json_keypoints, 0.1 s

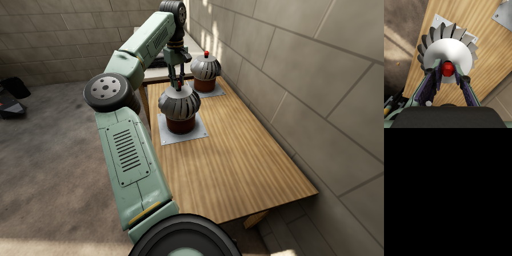R 850 -10 1021, 0 0 -100, 56 -83 0, 27. Base. Head -6 45. Camera 237 -8 1350, 70 -7 -71, -10 -99 0
{"arm": {"points": [849.5, -10.1, 1140.8, 836.5, 9.4, 1020.7, 862.8, -29.7, 1020.8]}, "base": [0.0, 0.0, 0.000], "head": [-0.104, 0.791]}

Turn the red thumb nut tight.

{"arm": {"points": [848.5, -9.7, 1140.8, 844.5, -0.6, 1020.8, 852.8, -19.1, 1020.9]}, "base": [0.1, 0.0, 0.000]}
